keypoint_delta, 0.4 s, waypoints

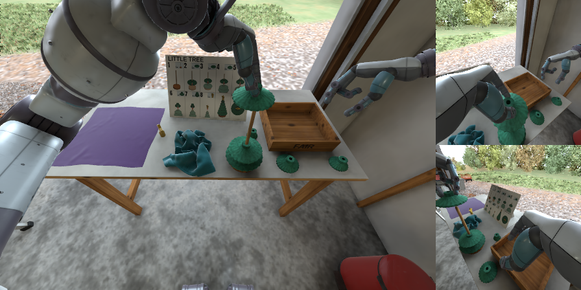R 389 297 401, -44 86 -24, -49 -1 87, 31, tips 21 23 153, 22 93 155, 9 54 93. L 95 205 362, 47 87 -14, -27 0 -96, 14, tips 22 -33 154, 23 -80 155, 9 -56 79. Base. Head 0 52. Camera 565, 0 78 62, 100 0 0

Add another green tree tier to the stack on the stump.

R500500500502500496498500504t500499500i500500500m500500500 L509633498507499515499499487t501489497i501510497m500500501
